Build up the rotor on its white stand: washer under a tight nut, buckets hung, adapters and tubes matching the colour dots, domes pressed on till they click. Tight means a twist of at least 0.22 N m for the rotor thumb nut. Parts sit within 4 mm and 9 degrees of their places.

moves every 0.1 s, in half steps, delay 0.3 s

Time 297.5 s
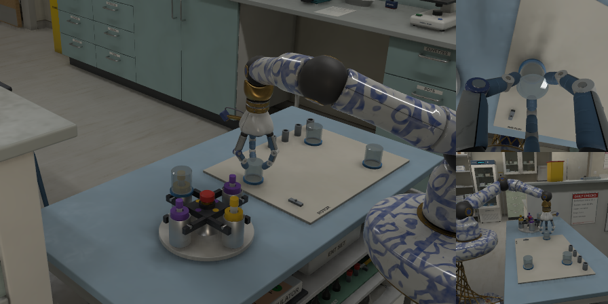C526 R522674596500600500583500556041t500473645i524515646m474514646e547591520

R460436435501492498500
R455444426500490500500
R454452420498488499500
R452458420498488499500e510492456
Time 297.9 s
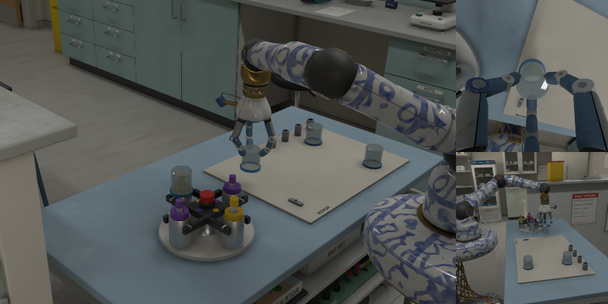C526 R517660588500600500581500559041t500473645i524515646m474514646e550585511

R452464420498490499500
R449468416498490499500t500532483i462474470m542478469
R449472416500488500500
R450476414500488500500e506504468
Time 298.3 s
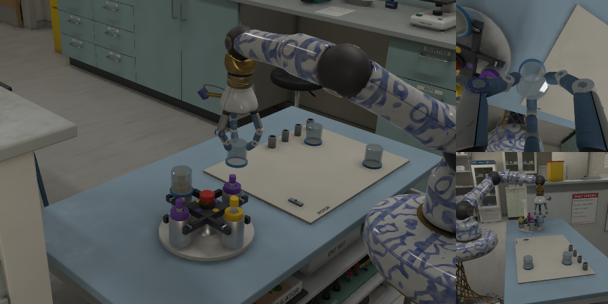C526 R506650570500600500575500566041t500473645i524515646m474514646e553582501

R451478412498488499500e502510472
R448482413498488499500
R448486413500488500500
R448492413500488500500
